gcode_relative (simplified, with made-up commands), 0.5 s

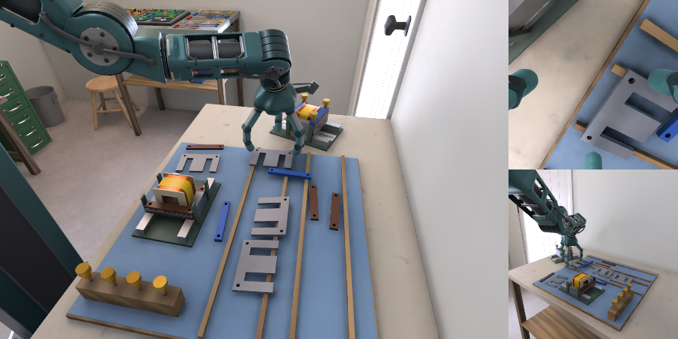R 551 301 48, 0 2 -100, 6 -100 -2, 107, tips 0 -62 153, 54 31 153, -53 31 153. Base. Camera 665 -288 455, -21 74 -64, 97 25 -3

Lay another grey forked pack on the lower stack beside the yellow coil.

G91 G1 X0.1 Y0.3 Z-7.1 A0.0 B0.0 C0.0 S90.8
M100 (thumb) 0.0 9.7 0.0
M100 (index) -8.2 -5.1 0.0
M100 (middle) 8.9 -5.1 0.0
